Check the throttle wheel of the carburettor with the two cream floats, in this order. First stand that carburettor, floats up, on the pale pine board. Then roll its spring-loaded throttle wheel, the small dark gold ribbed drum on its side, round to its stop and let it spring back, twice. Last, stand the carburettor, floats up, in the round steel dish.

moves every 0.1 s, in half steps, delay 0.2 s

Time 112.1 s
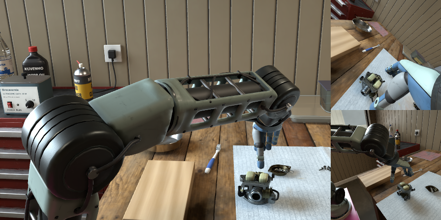C519 R552604466499600500519500598080t512493604i518586605m503586605r489586602l476584588e466553376

R511510512
hold
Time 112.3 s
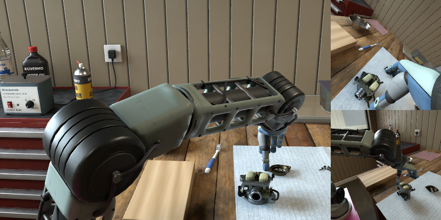C519 R557608470499600500518500598080t512493604i518586605m503586605r489586602l476584588e475556377

hold
hold
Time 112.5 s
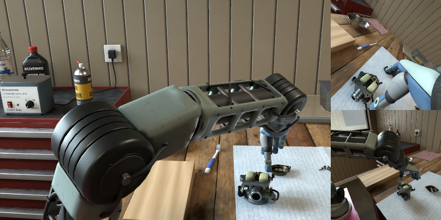C519 R557609471499600500519500598080t512493604i518586605m503586605r489586602l476584588e475556378

hold
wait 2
R497496498
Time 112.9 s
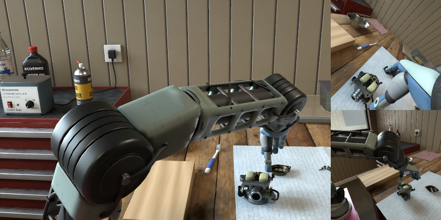C519 R557609470500600500519500598080t512493604i518586605m503586605r489586602l476584588e475556377

R495494497
hold
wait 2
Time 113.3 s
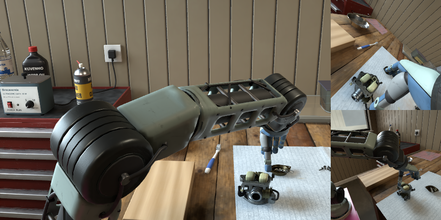C519 R557608470500600500519500598080t512493604i518586605m503586605r489586602l476584588e475556377

R489516507501498498500
R480534513501494498500
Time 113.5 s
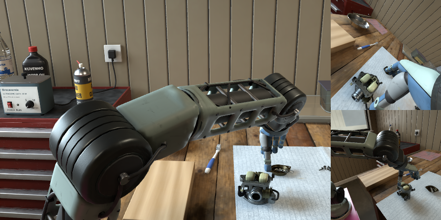C519 R557608470500600500519500598080t512493604i518586605m503586605r489586602l476584588e475556377

R478546512
R485550509500496500500
